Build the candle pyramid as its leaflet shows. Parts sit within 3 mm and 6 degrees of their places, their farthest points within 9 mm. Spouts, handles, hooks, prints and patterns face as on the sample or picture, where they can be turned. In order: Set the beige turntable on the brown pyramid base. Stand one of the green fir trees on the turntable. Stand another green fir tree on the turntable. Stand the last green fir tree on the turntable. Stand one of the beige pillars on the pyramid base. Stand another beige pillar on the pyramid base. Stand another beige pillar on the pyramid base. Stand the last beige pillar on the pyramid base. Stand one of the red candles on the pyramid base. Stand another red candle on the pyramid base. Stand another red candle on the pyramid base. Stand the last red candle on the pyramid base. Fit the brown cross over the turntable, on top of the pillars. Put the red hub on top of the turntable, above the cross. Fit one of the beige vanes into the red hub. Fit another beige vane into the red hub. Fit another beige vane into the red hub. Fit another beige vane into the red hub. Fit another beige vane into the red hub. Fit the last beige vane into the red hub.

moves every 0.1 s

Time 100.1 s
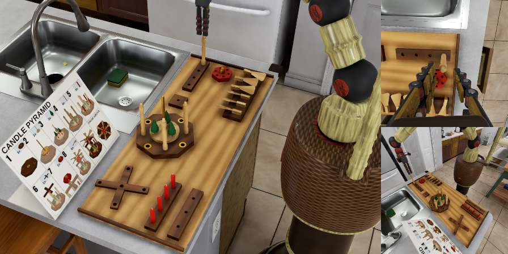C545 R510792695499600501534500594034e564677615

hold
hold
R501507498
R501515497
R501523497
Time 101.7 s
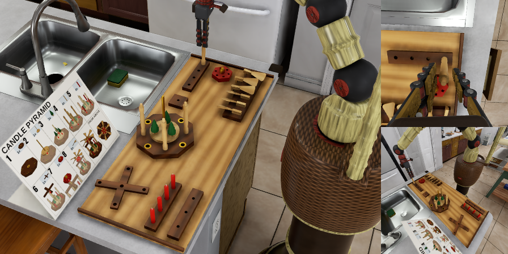C545 R510806694500600500534500594028e562684618

hold
hold
hold
hold
hold
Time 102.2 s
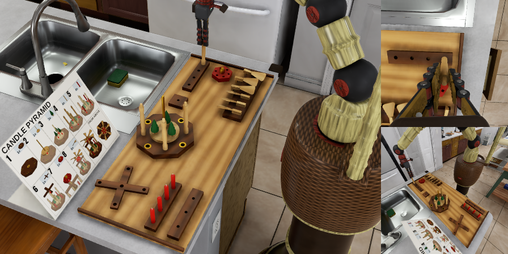C545 R510806694500600500534500594015e562684618

R501497498
R501490498
R500482497
R498479492
R495481484
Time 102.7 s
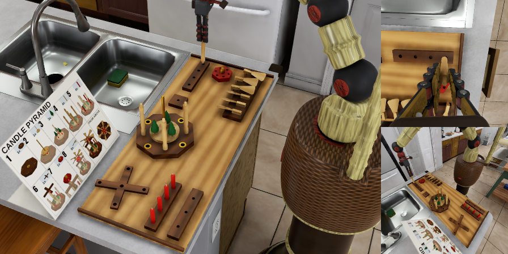C545 R509800693499600500535500594015e563681617

R489486471
R483490459
R480493452
R479494451
R480496451
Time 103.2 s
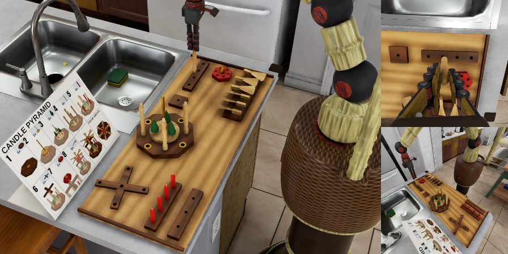C545 R498796670500600501534499594015e560671605

R480496451
R480497451
R480496450
R480496450
R480496450
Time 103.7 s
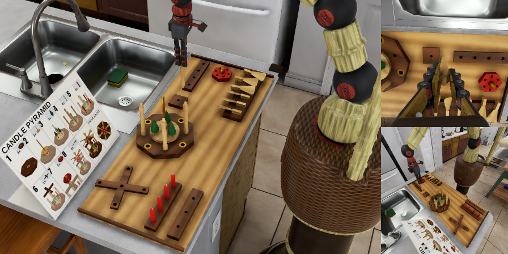C545 R487795644500600501534500594015e555665591

R480497450
R479496451
R480497451500500500500
R480497453
R482500456
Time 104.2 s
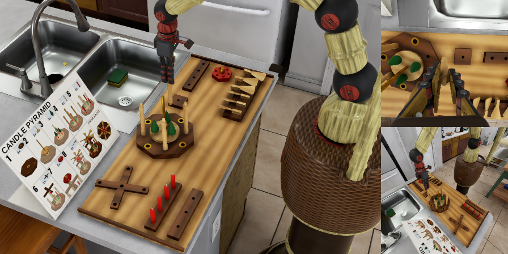C545 R476795621500600501535499594015e550663578

R485502462
R490505473
R495507485
R499505494
hold
